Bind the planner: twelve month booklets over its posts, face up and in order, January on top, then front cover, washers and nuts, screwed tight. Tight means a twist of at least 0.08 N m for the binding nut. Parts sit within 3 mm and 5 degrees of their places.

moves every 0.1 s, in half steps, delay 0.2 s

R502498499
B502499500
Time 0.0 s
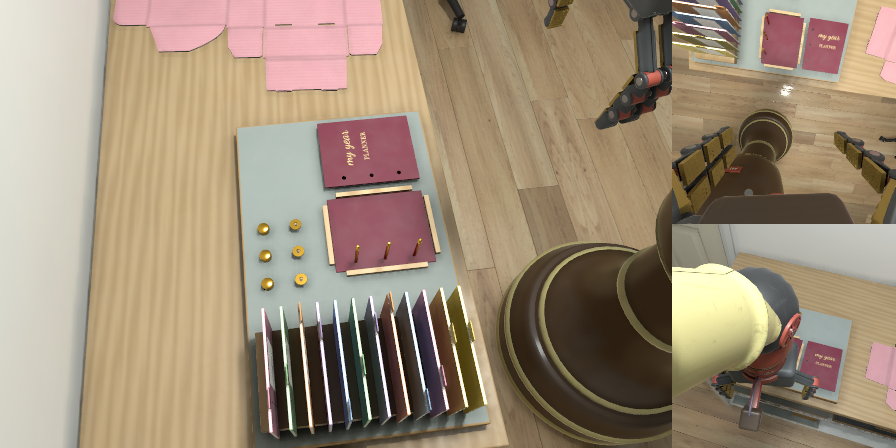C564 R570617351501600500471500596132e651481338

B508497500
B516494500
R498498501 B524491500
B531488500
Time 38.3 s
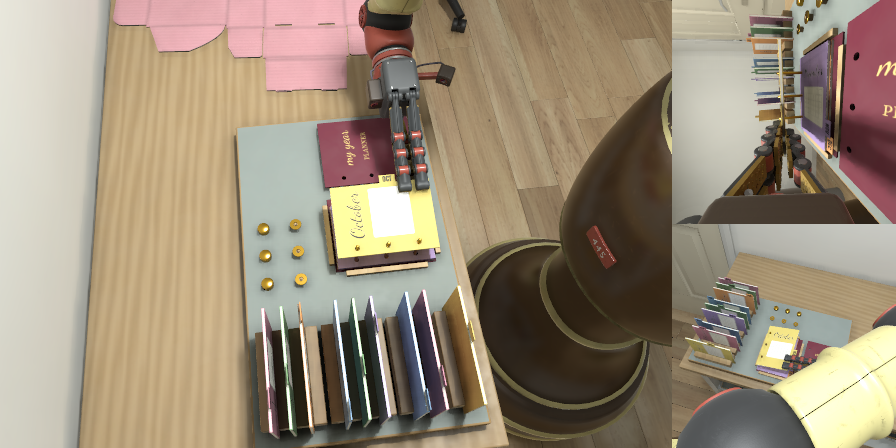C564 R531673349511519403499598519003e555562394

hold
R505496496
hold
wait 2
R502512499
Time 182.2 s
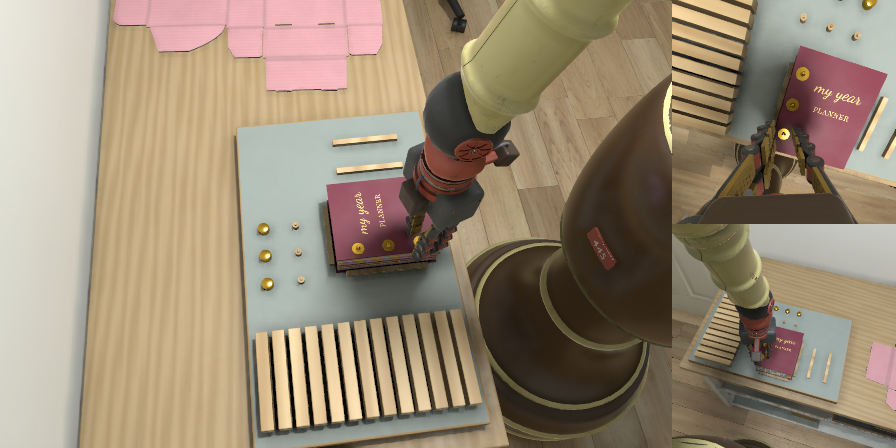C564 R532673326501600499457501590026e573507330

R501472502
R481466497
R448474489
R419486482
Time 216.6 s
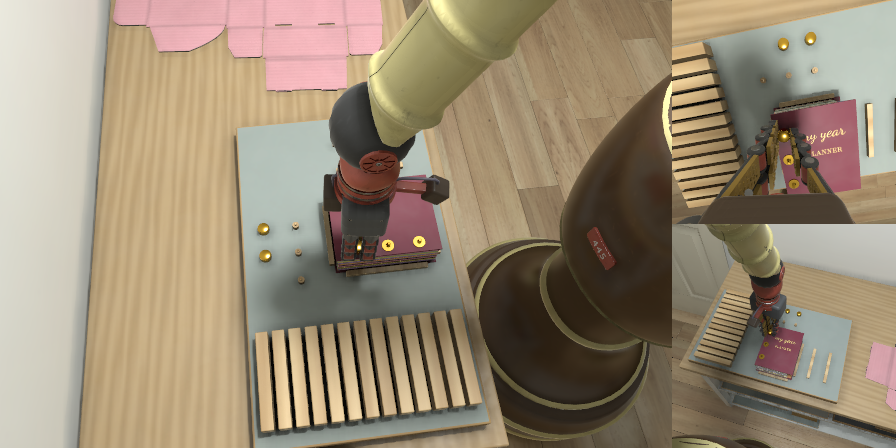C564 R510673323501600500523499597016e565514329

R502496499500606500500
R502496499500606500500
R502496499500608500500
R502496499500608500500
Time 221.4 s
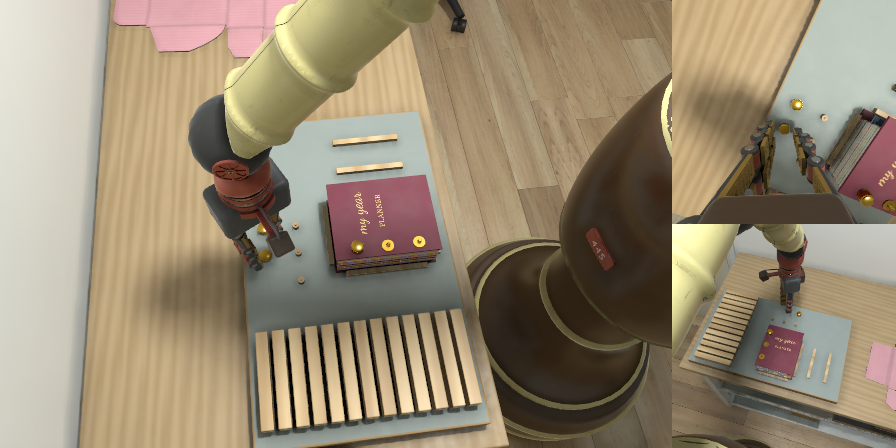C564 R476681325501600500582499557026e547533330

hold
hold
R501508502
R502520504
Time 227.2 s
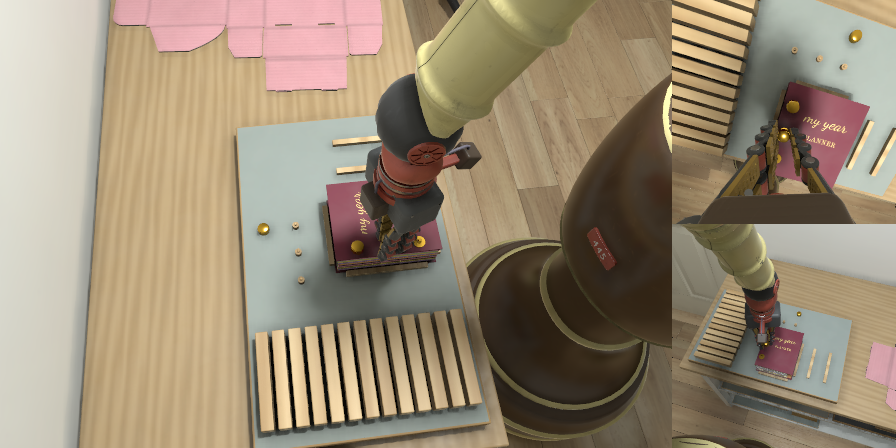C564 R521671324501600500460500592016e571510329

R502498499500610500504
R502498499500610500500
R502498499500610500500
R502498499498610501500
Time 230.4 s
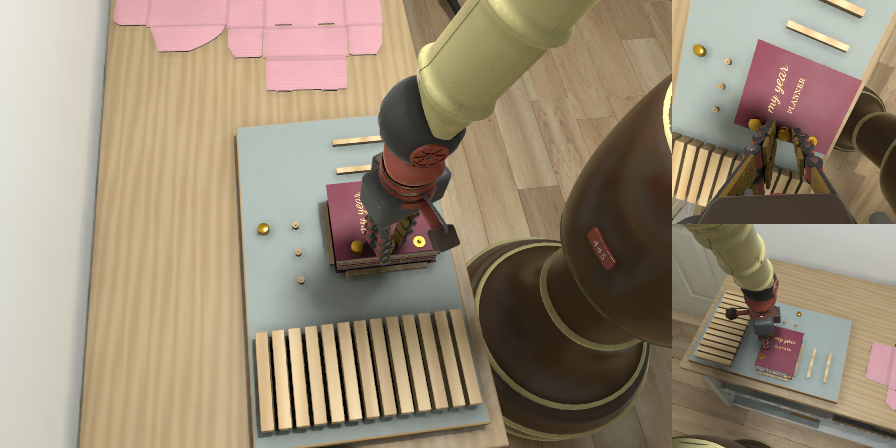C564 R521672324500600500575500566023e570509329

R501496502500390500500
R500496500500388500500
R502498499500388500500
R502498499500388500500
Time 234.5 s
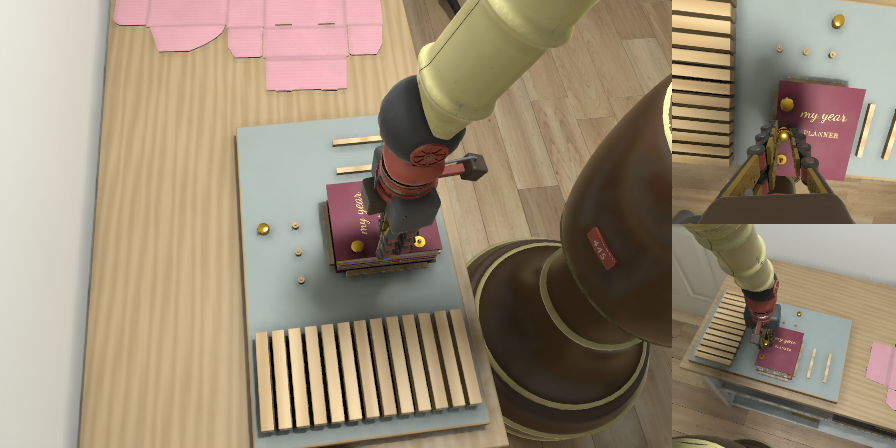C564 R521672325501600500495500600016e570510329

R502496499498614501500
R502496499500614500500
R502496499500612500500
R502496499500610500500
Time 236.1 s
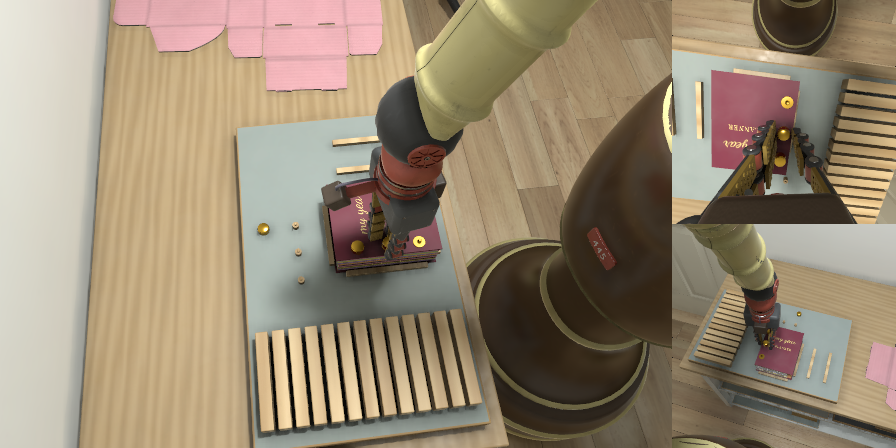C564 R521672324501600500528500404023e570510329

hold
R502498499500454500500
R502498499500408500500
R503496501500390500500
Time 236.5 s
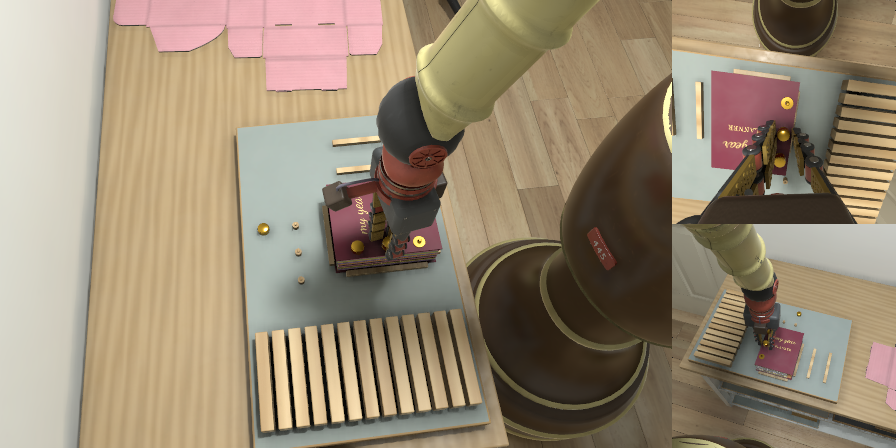C564 R521672324501600500540500408023e570510329

R503496501500388500500
R503496501500388500500
R503498501498390501500
R503498501498390501500
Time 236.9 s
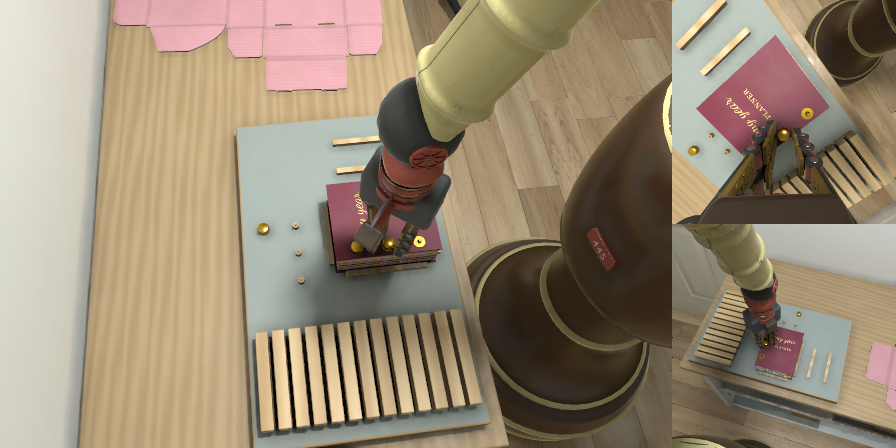C564 R521672324501600500595500468023e570510329

R502496504500388500500
R501496502500388500500
R501496502500390500500
R501498502500390500500
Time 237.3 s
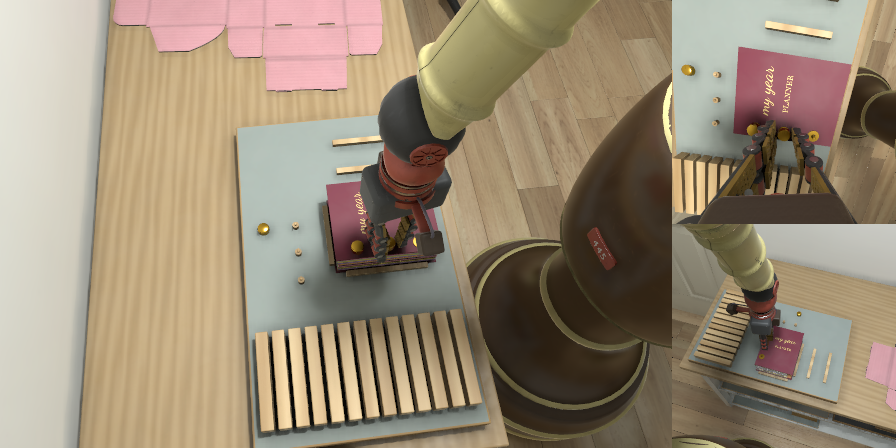C564 R521672324501600500587500549023e571510329

R501498502501388502500
R503498501501388502500
R503496501500388500500
R503496501500388500500
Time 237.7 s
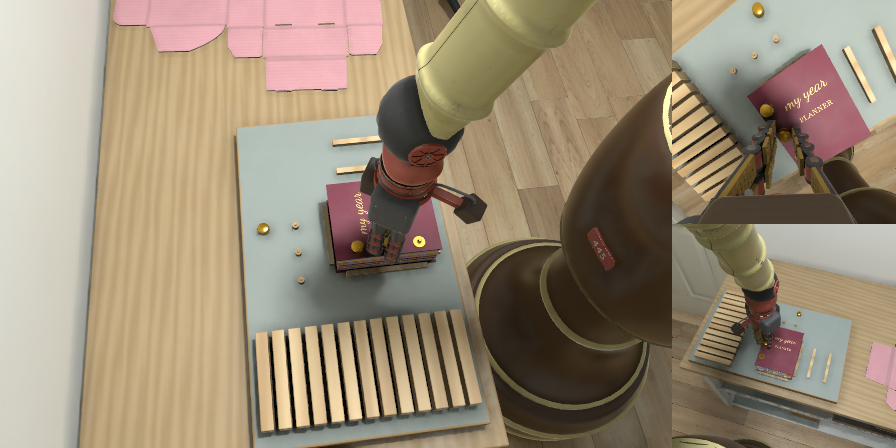C564 R521672324500600500522500597023e571510329

R500498500500390500500
R500498500500390500500
R500496500500388500500
R503496501501388502500
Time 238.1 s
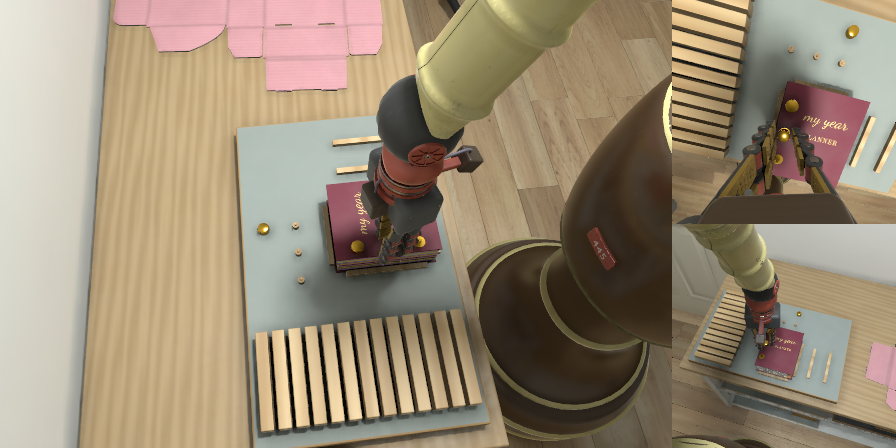C564 R521672324501600500443501582023e570510329

R503498501501390502500
R503498501500390500500
R502496499500388500500
R502496499500388500500
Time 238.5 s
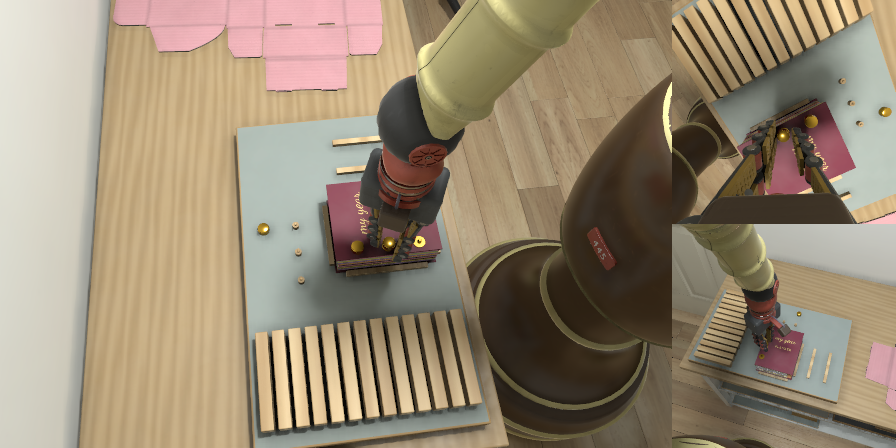C564 R521672324500600500403500523023e571510329

R502498499500390500500
R502498499500390500500
R503496501501388502488
R503496501499388503500
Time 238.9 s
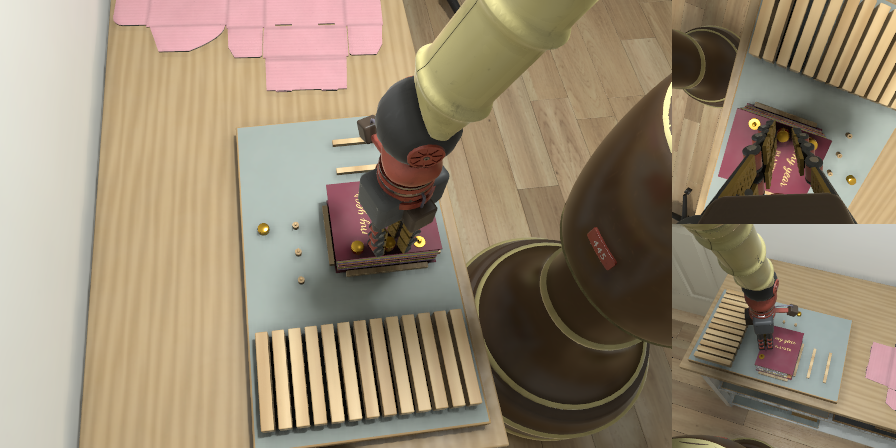C564 R521672324501600500418501443023e571510329

R503496501500396500500
R503498501500436500500
R500498500500478500500
hold
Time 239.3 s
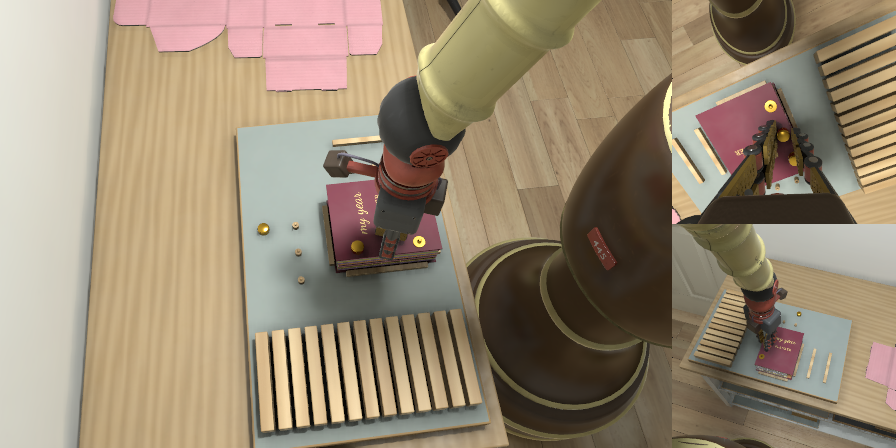C564 R521672324500600500481500402019e571510329

hold
R500498500500500500493
R500498500500500500504
hold
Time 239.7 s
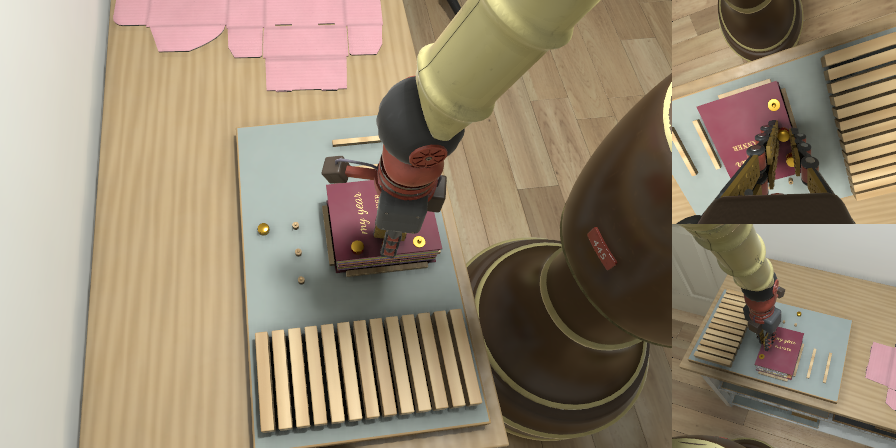C564 R521672324501600500485500401016e571510329

hold
R500498500498548501500
R500498500498594501500
R500498500500610500500
R500498500500612500500
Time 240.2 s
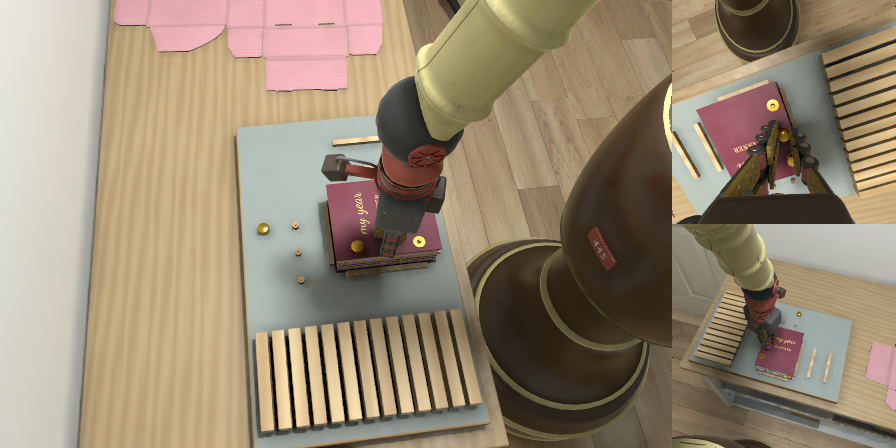C564 R521672324501600500463500407016e571510329

R500498500500614500500
R500498500500614500500
R500498500500612500500
R500498500500612500500
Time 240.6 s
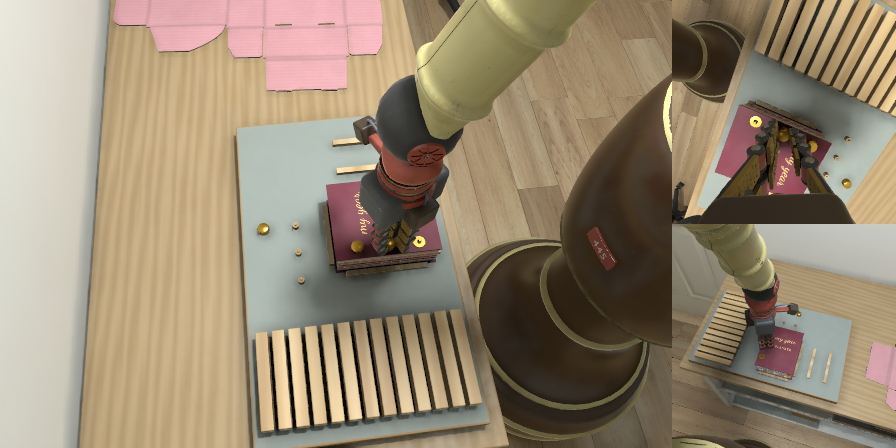C564 R521672324501600500411501455016e570510329

R500498500500612500500
R500498500500614500500
R502498499501614502500
R502496499501612502500
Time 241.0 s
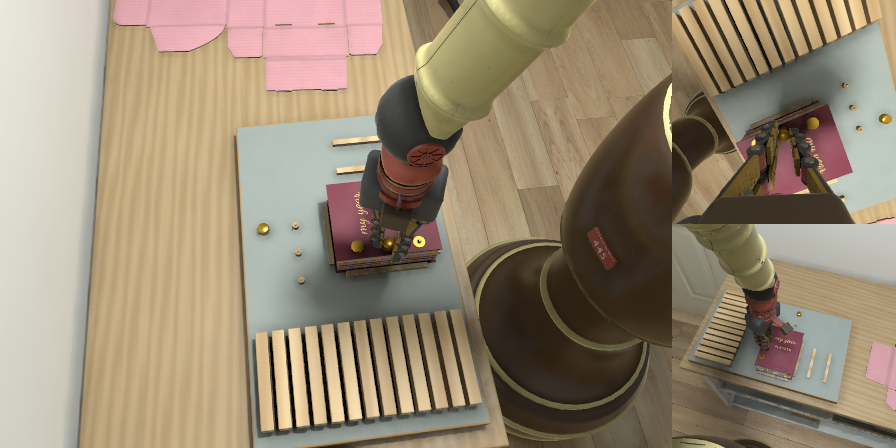C564 R521672325501600500407501536016e570510329

R502498499498612501500
R500498500498614501500
R502498499498614501500
R502496499500612500500
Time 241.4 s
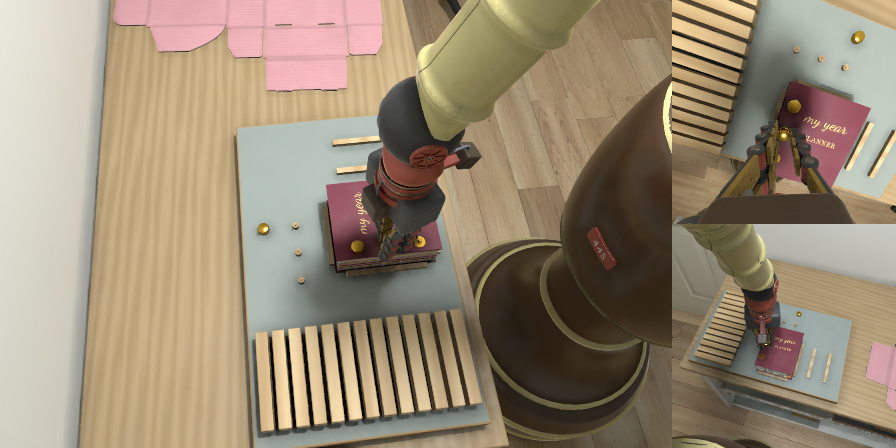C564 R521672325501600500474500596016e571510329

R502498499500612500500
R502498499498612501500
R502498499498612501500
R502496499500612500500
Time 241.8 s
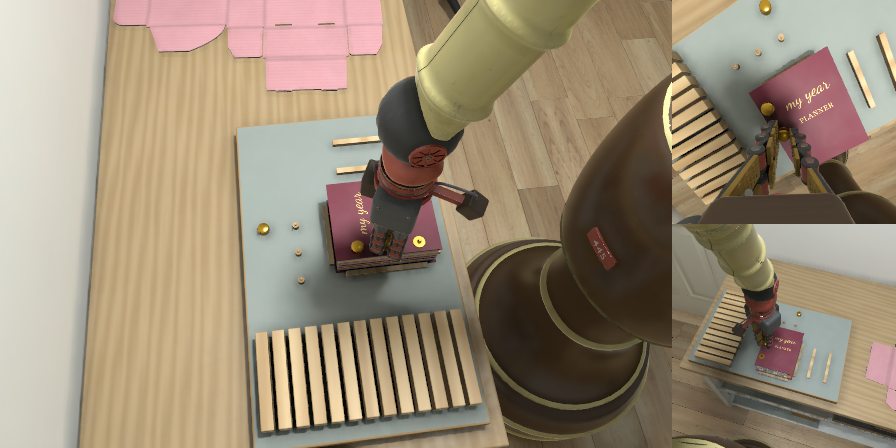C564 R521672325501600500554499584016e571510329

R502496499500610500500
R502498499500610500500
R500498500500612500500
R499496498500612500500
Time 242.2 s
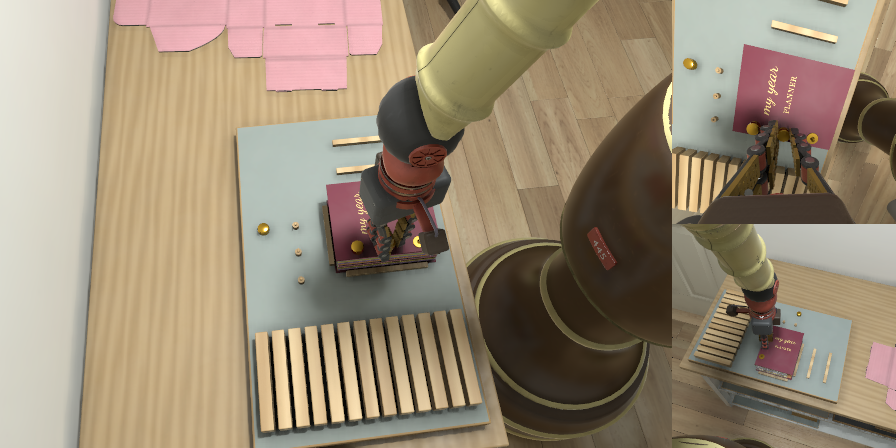C564 R521672324501600500599499516016e570510329

R499498498501612502500
R500498500501610502510
R500496500498610501507
R500496500498604501500
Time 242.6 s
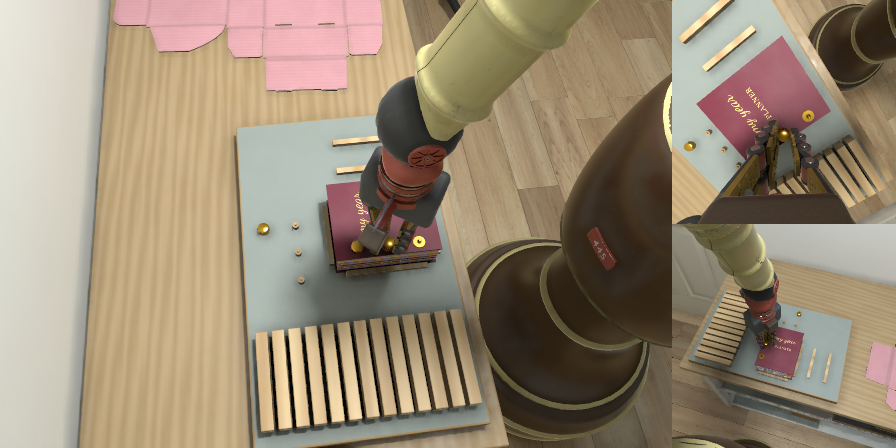C564 R521672324501600500578500437016e570510329

R500496500500566500500
hold
hold
R504498500
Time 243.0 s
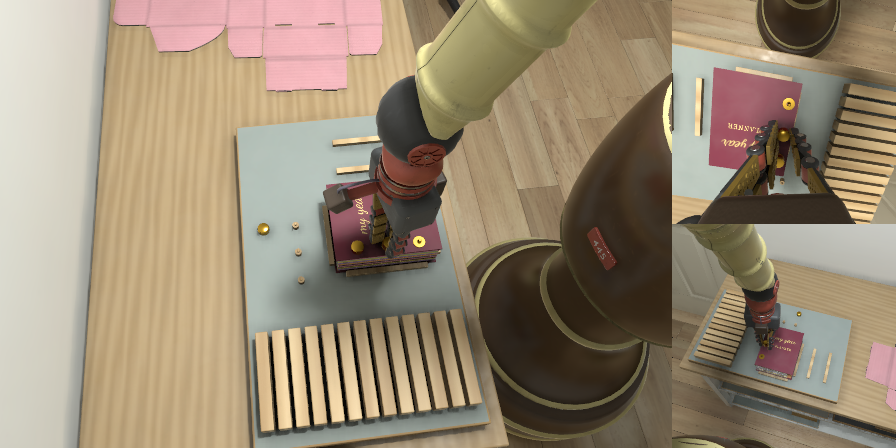C564 R521672324501600500529500404021e570510329

R503498501501500502500
hold
hold
R503496501500454500500
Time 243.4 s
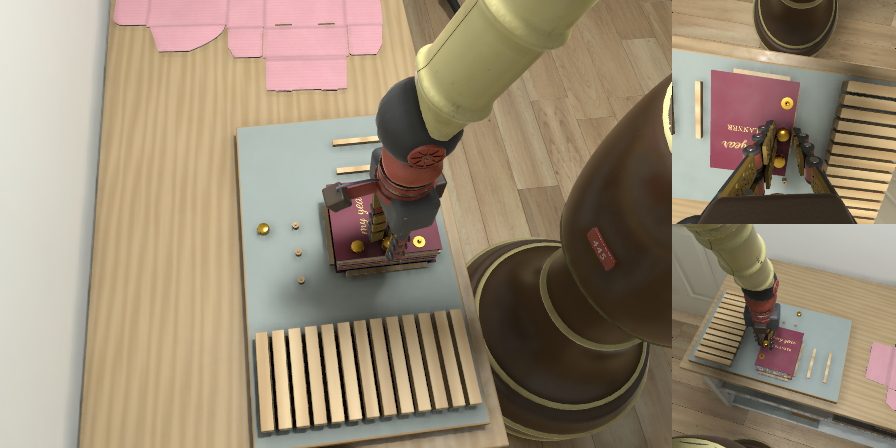C564 R521672324500600500529500404023e571510329

R503496501500408500500
R503498501500390500500
R503498501500388500500
R503498501500388500500
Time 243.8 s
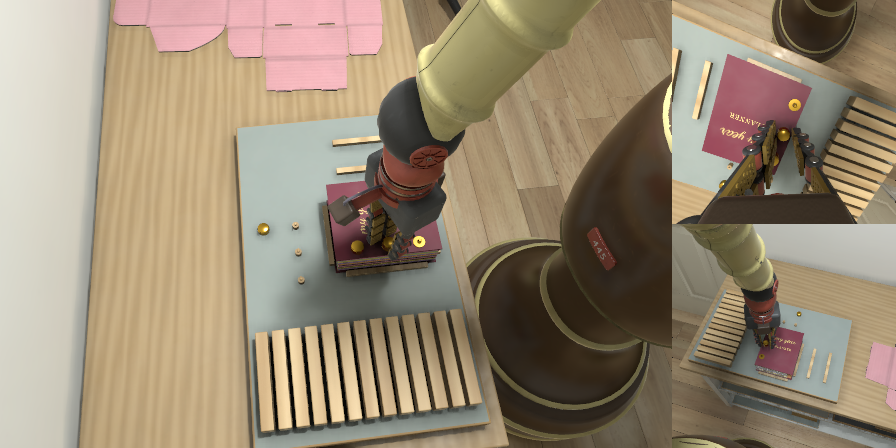C564 R521672324500600500567500426023e571510329

R503496501500388500500
R503496501500390500500
R501496502500390500500
R501498502500388500500
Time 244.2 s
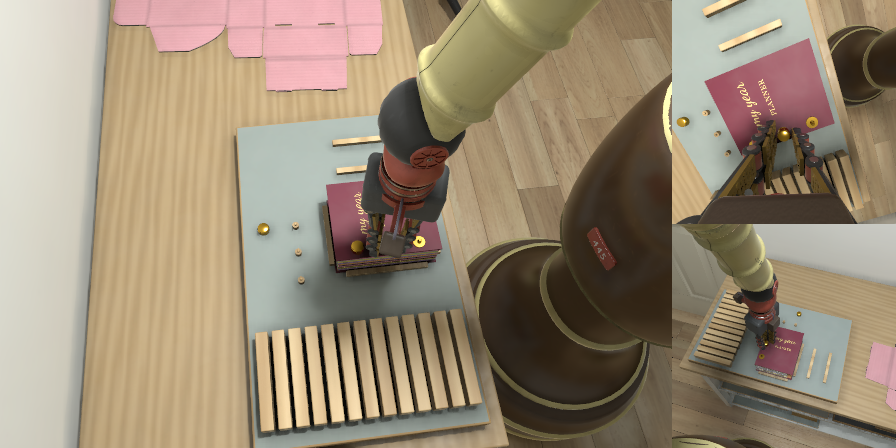C564 R521672324500600500600500500023e571510329

R501498502500388500500
R503498501500390500500
R503496501500390500500
R500496500500388500500
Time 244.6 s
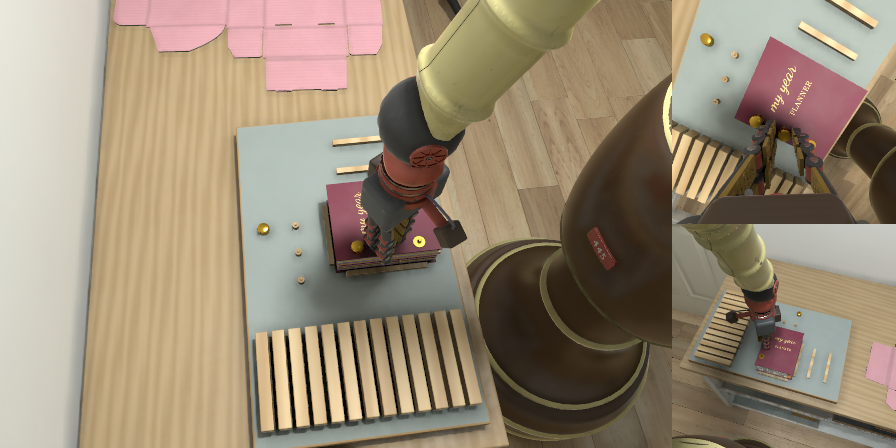C564 R521672324500600500574500567023e571510329

R500496500500388500500
R501498502500388500500
R501498502500390500500
R503498501500390500500
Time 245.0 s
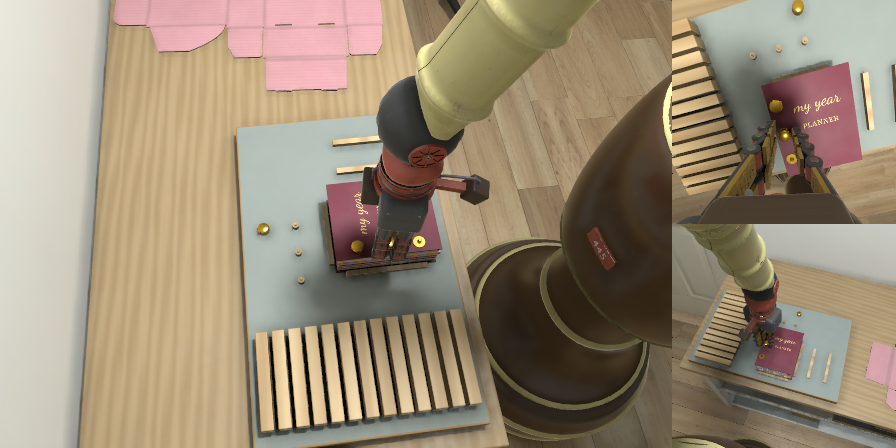C564 R521672324501600500500500600023e571510329

R502496499500388500500
R502496499501388502500
R500496500501388502500
R503498501500390500500
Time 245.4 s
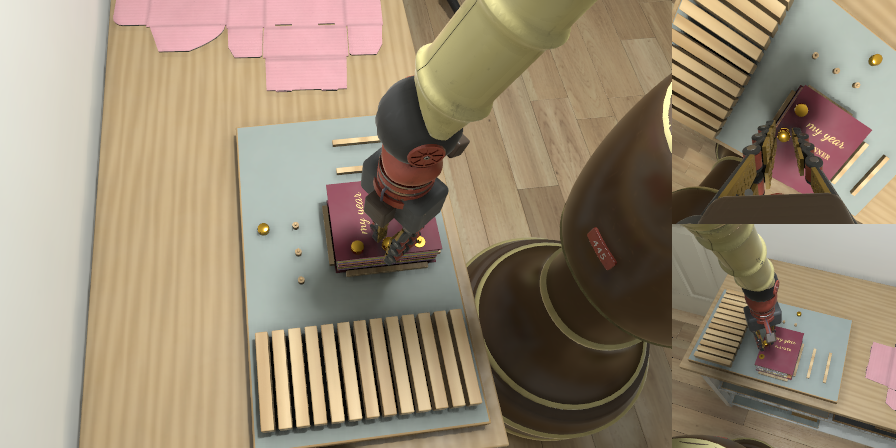C564 R521672324501600500426501567023e570510329

R500498500500390500500
R502498499500388500500
R502496499500388500500
R503496501500390500500
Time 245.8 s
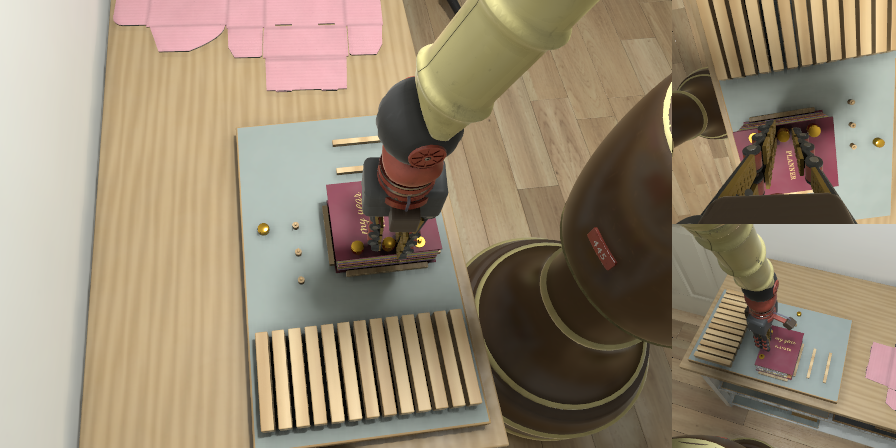C564 R521672324501600500402501480023e570510329

R503496501500390500487
R503498501500388500500
R502498499498396501500
R502496499498436501500
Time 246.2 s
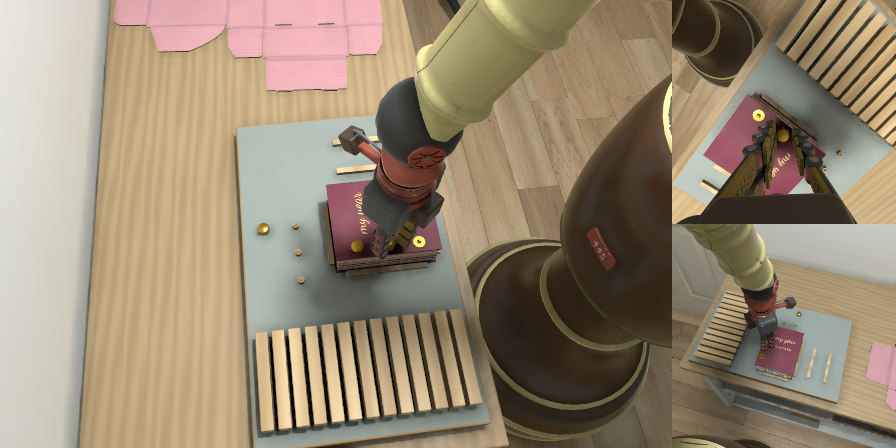C564 R521672324501600500449501414023e571510329

R500496500500476500500
hold
hold
R500496500499502503494
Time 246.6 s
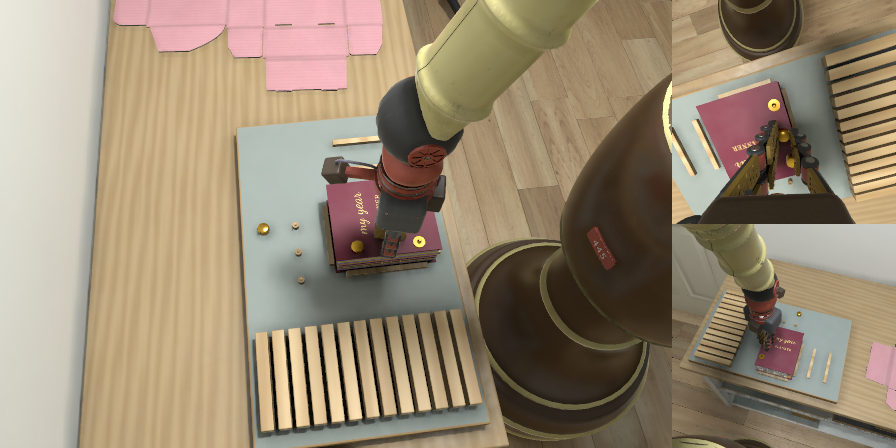C564 R521672324501600500486500401016e570510329

hold
hold
R500496500500546500500
R500496500500594500500
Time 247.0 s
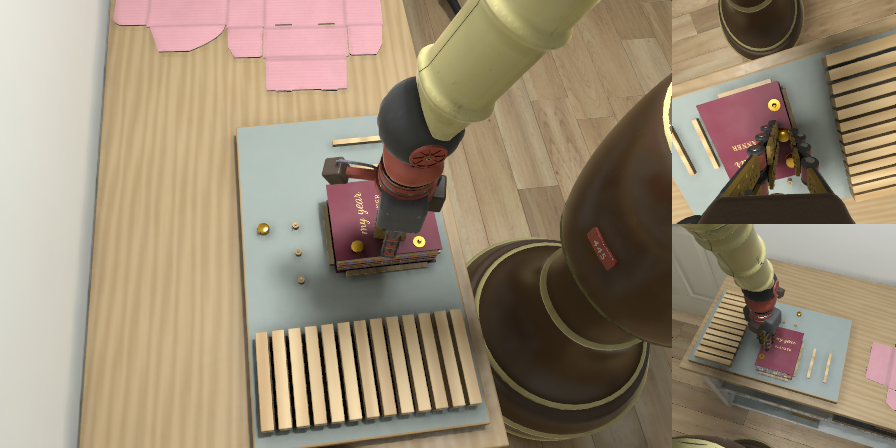C564 R521672324500600500486500401016e571510329

R500496500500612500500
R500496500500612500500
R500496500500612500500
R500496500500614500500
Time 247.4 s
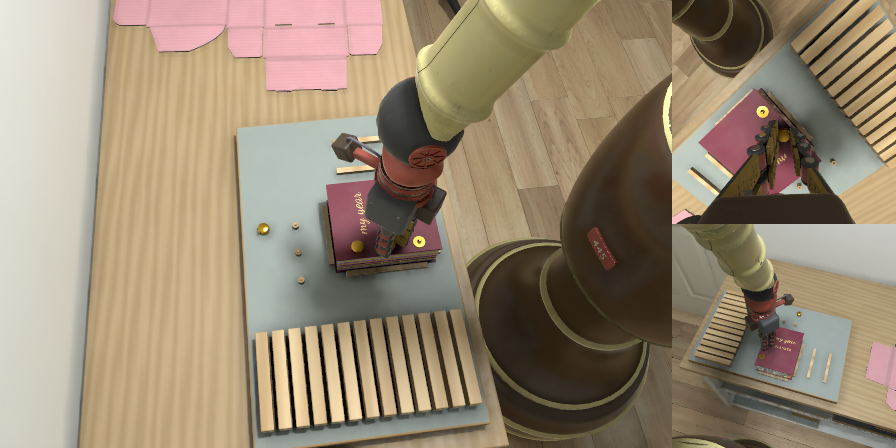C564 R521672324501600500437501422016e571510329

R500496500500614500500
R500496500498614501500
R500496500498614501500
R500496500500614500500
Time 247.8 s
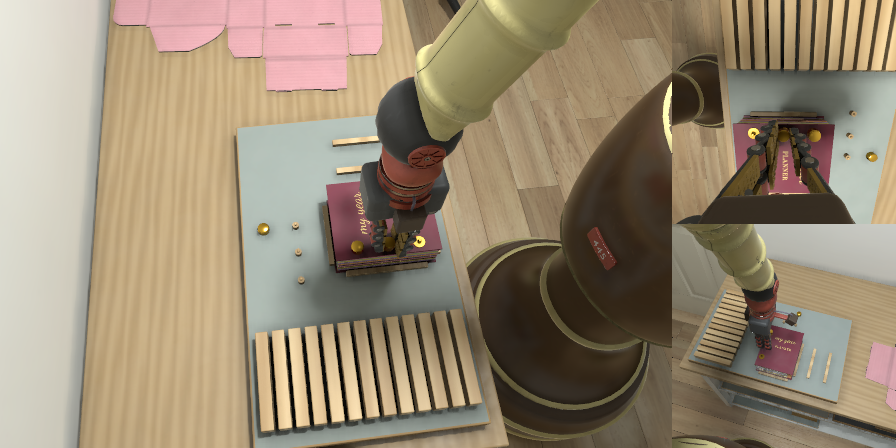C564 R521672324501600500400501505016e570510329

R500496500500612500500
R500496500500612500500
R500496500498614501500
R502496499498614501500
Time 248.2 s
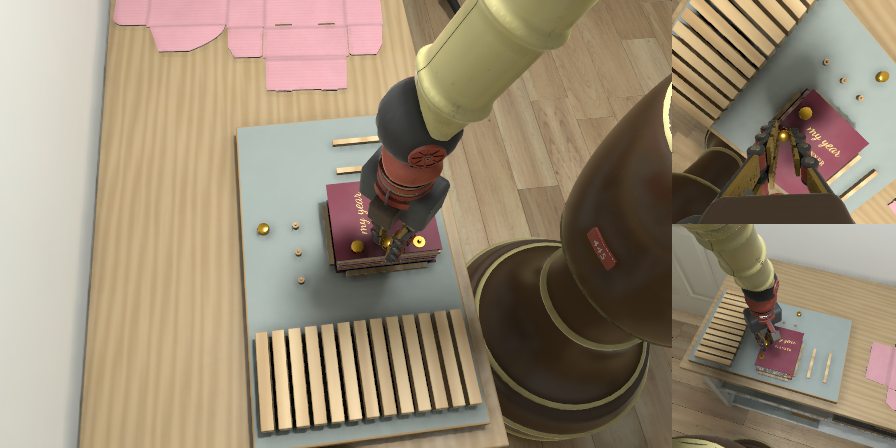C564 R521672325501600500436500577016e570510329

R502496499500612500500
R502496499500612500500
R502496499500614500500
R502496499500614500500
